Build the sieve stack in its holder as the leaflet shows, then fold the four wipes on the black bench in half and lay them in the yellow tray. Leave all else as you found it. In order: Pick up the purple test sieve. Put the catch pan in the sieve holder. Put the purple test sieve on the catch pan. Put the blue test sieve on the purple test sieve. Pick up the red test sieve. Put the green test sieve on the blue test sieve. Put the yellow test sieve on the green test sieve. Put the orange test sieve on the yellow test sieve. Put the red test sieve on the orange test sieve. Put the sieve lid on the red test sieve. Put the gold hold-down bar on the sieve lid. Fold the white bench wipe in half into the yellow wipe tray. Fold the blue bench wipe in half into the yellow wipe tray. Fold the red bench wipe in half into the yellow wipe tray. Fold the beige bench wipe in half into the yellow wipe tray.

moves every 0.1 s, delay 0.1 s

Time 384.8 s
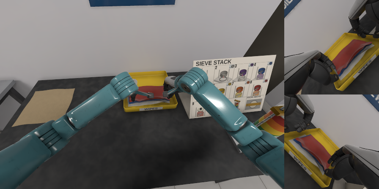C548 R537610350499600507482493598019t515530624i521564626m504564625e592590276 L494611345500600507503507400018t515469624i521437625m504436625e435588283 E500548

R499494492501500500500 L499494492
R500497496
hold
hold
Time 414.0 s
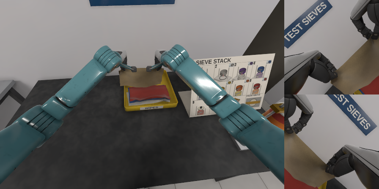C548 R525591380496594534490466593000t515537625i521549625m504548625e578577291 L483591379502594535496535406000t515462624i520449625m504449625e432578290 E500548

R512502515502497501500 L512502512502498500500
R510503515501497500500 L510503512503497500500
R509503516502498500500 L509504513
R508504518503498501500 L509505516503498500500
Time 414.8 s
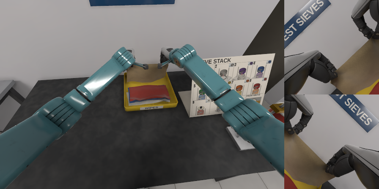C548 R533594395492592539484460590000t515537625i521549625m504548625e579574293 L491595392499591541502541409000t515462624i520449625m504449625e446574294 E500548

R501512521504499501500 L500514519503499500500
R500515520503499501500 L499516515503499500500e510490504
R499517516 L499518509e505492503
R499519506501500500500 L499518499
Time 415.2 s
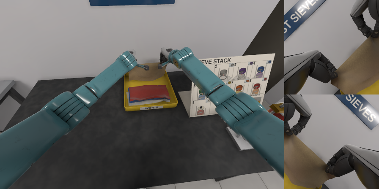C548 R534600404491590543483456588000t515537625i521549625m504548625e572570296 L491601400498590545503545411000t515462624i520449625m504449625e453570295 E500548

R500519495 L501518489
R502519486501500500500 L502517483
R502516482 L502514482
R503514481 L502513482
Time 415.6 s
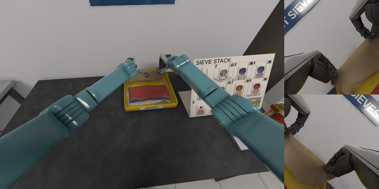C548 R534607403491589544483455587000t515537625i521549625m504548625e571573294 L491608397498589545504545411000t515462624i520449625m504449625e451574294 E500548

R502513481 L502512482
R502513481e514515487 L502512482
R502512481 L502512482
R502512482 L502512483
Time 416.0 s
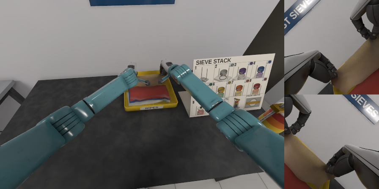C548 R535613395491589545483454587000t515537625i521549625m504548625e578582288 L492614389498589545504545411000t515462624i520449625m504449625e447581289 E500548

R502512483 L502511484
R501512485 L501511486
R502512485 L501512486
R501512486 L502512486
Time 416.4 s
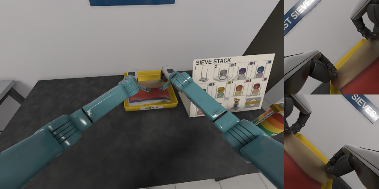C548 R536618388491589545483454587000t515537625i521549625m504548625e581588282 L493619382498589545504545411000t515462624i520449625m504449625e444586285 E500548

R501512487 L502512487e494506494
R502512488499500500500 L501512489e495505495
R502513488 L500511490499500500500
R501512489499500499500 L502511489
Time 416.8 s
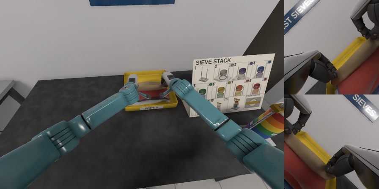C548 R536624382491589544483455588000t515537625i521549625m504548625e584592277 L494624377498589545504545411000t515462624i520449625m504449625e442589282 E500548

R501512489498500499500 L502511489499500500500
R501510489498500500500 L501510489498500500500
R501509489498500500500 L501509490
R501505493 L501505494499500500500
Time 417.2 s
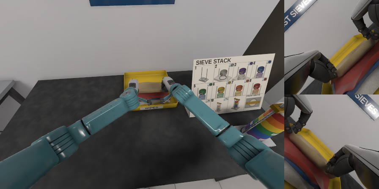C548 R537629377492590542483457589000t515537625i521549625m504548625e585594274 L494628372498590543504543410000t515462624i520449625m504449625e441592279 E500548

L500502498
hold
hold
hold
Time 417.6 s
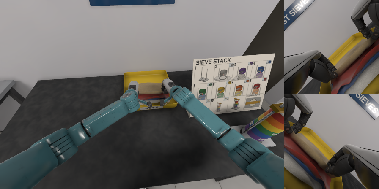C548 R537630375492591541483458589000t515537625i521549625m504548625e586595273 L495630370498590543504543410000t515462624i520449625m504449625e441593279 E500548

hold
R499500500
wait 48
Ri500492497
Rt501510497i500495498m500499499 Lt501493498i500504498m500501499
Rt501502498i500504500m500506500 Lt501500500i501496500m500495500
Rt500495499i500514501m500512500 Lt500507501i501488501m500489500
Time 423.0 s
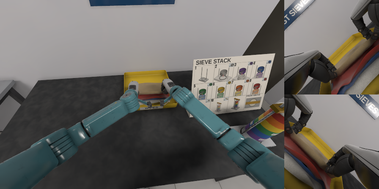C548 R537630375492591541483458589000t515537625i521549625m504549625e585595273 L495630370498590543504543410000t515461624i521448625m504449625e441593279 E500548

Rt500493500i500514501m500513500 Lt500509501i500489500m500489500
Ri500511500m500511500
Ri500504500m500505501
Rt500499500
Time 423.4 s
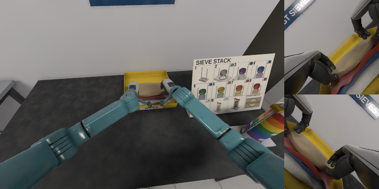C548 R537630375492591541483458589017t515531624i521563625m504563625e585595273 L495630370498590543504543410017t515469625i521437625m504437625e441593279 E500548

hold
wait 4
R500500499497500499500 L500499499497500500500
R500499498493500499500 L500499498493500500500
R500498497491500498500 L501499497490501500500
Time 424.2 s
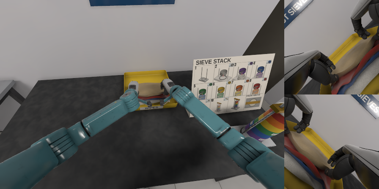C548 R537630375492592539482461590018t515531624i521564626m504563626e585595273 L494630370498592540504540408018t515470625i521437625m504437625e441593279 E500548

R500499497490500498500 L501498497489500500500
R500499496489500498500 L501498496489500499500
R500498495488500498500 L501498495488500499500
R500497493487500498500 L500497494487500500500
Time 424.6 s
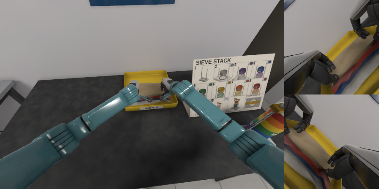C548 R537630373495597524482476595018t515531624i521564626m504563626e586591277 L495630368499597525504525403018t515470625i521437625m504437625e442590281 E500548

R500496492487500498500e501487512 L501497492487500500500
R501494491488499498500 L501494491488500500500
R502491492490500498500 L501491491489500500500
R501487491493500498500 L501487491492500500500
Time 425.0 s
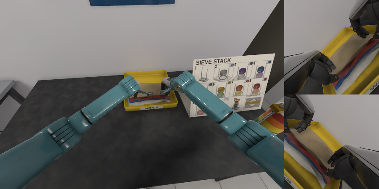C548 R538628368498600506480494598018t515531624i521564626m504563626e586586282 L495628363499600506504506400018t515470625i521437625m504437625e444587284 E500548

R500482491495500499500 L501483492495500500500
R500482490 L501482490498500500500e494497503
R500484488500500500500 L500484487501500500500e491500500
R500486486502500500500 L499486485502500500500
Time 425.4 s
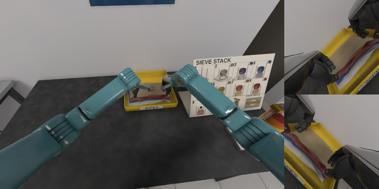C548 R538621364500600501481499598018t515531624i521564626m504563626e587584283 L496620359500600501503501400018t515470625i521437625m504437625e443585286 E500548

R500487485 L499487485
R499489484501500501500 L499489485501500500500
R499489485502500501500 L498489486502500500500
R499489486502500500500 L498489486
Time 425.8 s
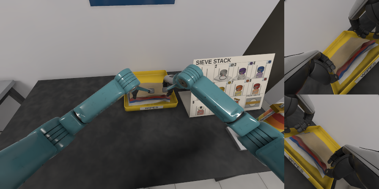C548 R538616358499600503481497598018t515531624i521564626m504563626e591585281 L495616353500600503503503400018t515470625i521437625m504437625e439587284 E500548

R498489487501500500500 L499489487501500500500
R498490489501500500500 L499490488502500500500
R499490490502500500500 L498491489
R498490490 L498491490502500501500
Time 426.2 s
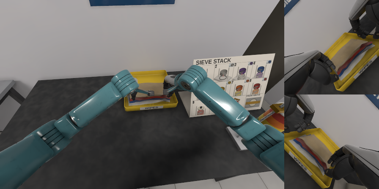C548 R537611352499600506481494598018t515531624i521564626m504563626e594586279 L495611347500600507503507400018t515470625i521437625m504437625e437588283 E500548

R498491490501500501500 L499490491
R498494493501500501500 L499493493501500500500
hold
R500500500
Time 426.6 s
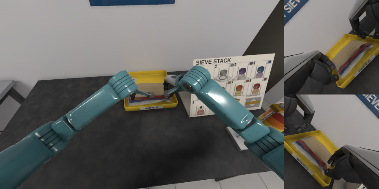C548 R536607349498600509481491598018t515531624i521564626m504563626e595586277 L494607344500600509503509400018t515470625i521437625m504437625e435589282 E500548

hold
Rt500499500m500501499 Lm500499500
R500499498t500494500i500506499m500506499 L499499498t500506500i500494500m500494500
R499498495t500488500i500511500m500512500 L497499496t500511500i500488500m500488500
R499498493t500484500i500516500m500516500 L496498494t500516500i500484500m500484500
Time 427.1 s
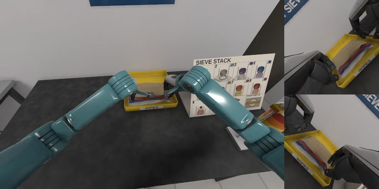C548 R536607349498600508481491598021t515529624i521565625m504565625e596586277 L494607344500600509503509400021t515471625i521435625m504435625e435589282 E500548

R499497492t500482500i500518500m500517500 L495497492t500518500i500483500m500483500
R499497491500501499500t500482500i500518500m500517500 L495497491500501500500t500518500i500483500m500483500
R499496489t500482500i500518500m500518500 L494496490t500518500i500482500m500482500
R498496487500501500500t501485500i500514500m500518500 L492495489t501515500i500485500m500482500
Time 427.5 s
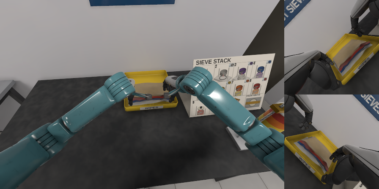C548 R536606345498600509482491598062t515509625i521586626m504585625e596587276 L492606340500600509503509400061t515491625i521415626m504415625e433590281 E500548

R498495486t500485499i500514499m500515500 L492495487500501500500t501516498i500486499m500485500
R498495485500501500500 L491496486e488500497
R498494484t500494499 L491495485499501500500i500495499
R498495484499501500500 L491494485
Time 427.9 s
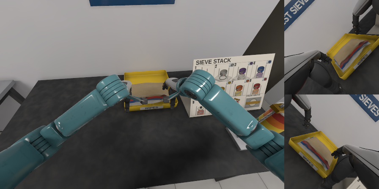C548 R535604339498600509483491598096t515490624i522604625m504605626e597588275 L488604335500600509502509400096t516510624i521396625m504395626e428590279 E500548

R498495485 L491495486500501501500
R498495486500501500500 L492495487500501501500
R498496487 L493496489500501500500
R499497489500501500500 L494496490
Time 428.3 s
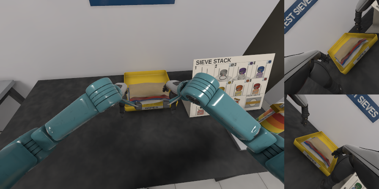C548 R534601332498600509484491598096t515488623i522605624m504606626e597589274 L485601329500600509500509400096t516512623i521395624m504394625e425591277 E500548

R499497491 L494497491499501500500
R498497492 L495497493
R498497493 L496498494
R499498495500501499500 L497499496
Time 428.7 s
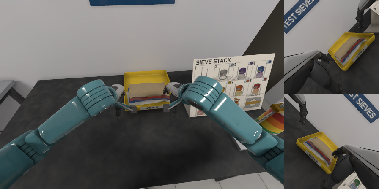C548 R534600328498600509485491598096t515488623i522605624m504606626e597589273 L482600325500600508499508400096t516512623i521395625m504394625e422591275 E500548

L499499498
hold
hold
hold
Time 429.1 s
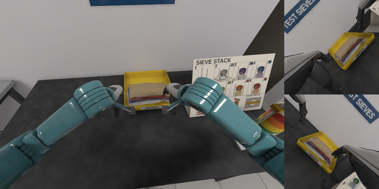C548 R534600327499600509486491599096t515488623i522605624m504606626e597590273 L481600324500600508499508400096t516512623i521395625m504394625e422591275 E500548

hold
hold
hold
hold
